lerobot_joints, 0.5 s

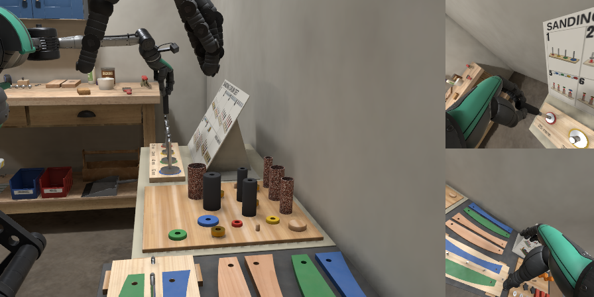R joints 108 88 -66 113 -91 91 -155, 417 -384 414, 0 0 -100, 100 0 0, 96, tips 15 -12 123, 21 106 124, 4 106 125, -13 107 122, -28 104 102. L joints 56 89 -49 65 61 -62 45, 418 768 218, 1 5 -100, -46 -89 -5, 11, tips 15 -33 124, 24 -58 125, 6 -61 125, -10 -43 56, -22 -41 51. Torso joints 288. Base. Camera 439 -808 445, 12 95 -27, 99 -12 1
{"right_j1.pos": 108.1, "right_j2.pos": 87.6, "right_j3.pos": -65.9, "right_j4.pos": 112.9, "right_j5.pos": -90.7, "right_j6.pos": 91.0, "right_j7.pos": -154.9, "right_grip.pos": 100, "right_thumb_x.pos": 15.0, "right_thumb_y.pos": -12.0, "right_thumb_z.pos": 123.1, "right_index_x.pos": 21.1, "right_index_y.pos": 105.6, "right_index_z.pos": 124.2, "right_middle_x.pos": 4.0, "right_middle_y.pos": 106.2, "right_middle_z.pos": 125.3, "right_ring_x.pos": -12.5, "right_ring_y.pos": 106.7, "right_ring_z.pos": 121.6, "right_little_x.pos": -28.1, "right_little_y.pos": 104.4, "right_little_z.pos": 102.2, "left_j1.pos": 56.5, "left_j2.pos": 89.0, "left_j3.pos": -49.2, "left_j4.pos": 65.4, "left_j5.pos": 60.7, "left_j6.pos": -62.4, "left_j7.pos": 45.0, "left_grip.pos": 12, "left_thumb_x.pos": 14.6, "left_thumb_y.pos": -33.3, "left_thumb_z.pos": 123.6, "left_index_x.pos": 23.6, "left_index_y.pos": -57.9, "left_index_z.pos": 124.7, "left_middle_x.pos": 6.1, "left_middle_y.pos": -61.3, "left_middle_z.pos": 124.9, "left_ring_x.pos": -9.9, "left_ring_y.pos": -43.0, "left_ring_z.pos": 56.0, "left_little_x.pos": -21.7, "left_little_y.pos": -41.4, "left_little_z.pos": 50.8, "t1.pos": 287.5, "forward.pos": 0.0, "left.pos": 0.0, "turn_left.pos": 0.0}

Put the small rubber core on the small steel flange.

{"right_j1.pos": 108.1, "right_j2.pos": 87.6, "right_j3.pos": -65.9, "right_j4.pos": 112.9, "right_j5.pos": -90.6, "right_j6.pos": 91.0, "right_j7.pos": -154.9, "right_grip.pos": 100, "right_thumb_x.pos": 14.9, "right_thumb_y.pos": -11.9, "right_thumb_z.pos": 123.1, "right_index_x.pos": 21.1, "right_index_y.pos": 105.6, "right_index_z.pos": 124.2, "right_middle_x.pos": 3.9, "right_middle_y.pos": 106.2, "right_middle_z.pos": 125.3, "right_ring_x.pos": -12.6, "right_ring_y.pos": 106.7, "right_ring_z.pos": 121.6, "right_little_x.pos": -28.2, "right_little_y.pos": 104.3, "right_little_z.pos": 102.2, "left_j1.pos": 55.4, "left_j2.pos": 89.1, "left_j3.pos": -50.0, "left_j4.pos": 65.7, "left_j5.pos": 61.1, "left_j6.pos": -61.0, "left_j7.pos": 46.1, "left_grip.pos": 0, "left_thumb_x.pos": 16.0, "left_thumb_y.pos": -47.6, "left_thumb_z.pos": 118.7, "left_index_x.pos": 21.9, "left_index_y.pos": -51.7, "left_index_z.pos": 123.0, "left_middle_x.pos": 5.8, "left_middle_y.pos": -53.4, "left_middle_z.pos": 121.9, "left_ring_x.pos": -10.0, "left_ring_y.pos": -43.2, "left_ring_z.pos": 55.8, "left_little_x.pos": -21.0, "left_little_y.pos": -40.6, "left_little_z.pos": 51.5, "t1.pos": 287.5, "forward.pos": -0.1, "left.pos": -0.2, "turn_left.pos": 0.0}
